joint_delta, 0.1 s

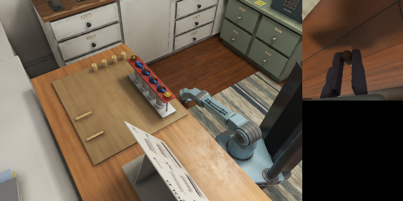R joints 64 99 -16 39 9 32 5, 293 -656 40, 1 -28 -96, 100 5 0, 14. Torso joints 20. Camera 640 693 1703, -4 -64 -76, -100 8 -2

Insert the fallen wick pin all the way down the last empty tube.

R499495501506500500499494
